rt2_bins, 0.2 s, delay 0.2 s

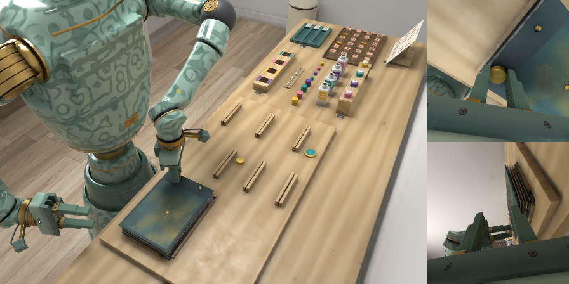R 278 -322 96, 90 43 -6, -3 -8 -100, 40. L 373 -81 74, 0 0 -100, 42 -91 0, 24. Base. Camera 820 -576 813, -39 61 -69, 86 52 -3

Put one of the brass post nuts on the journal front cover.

0 128 128 128 128 128 128 162 128 129 128 128 128 48 212 128 128 128
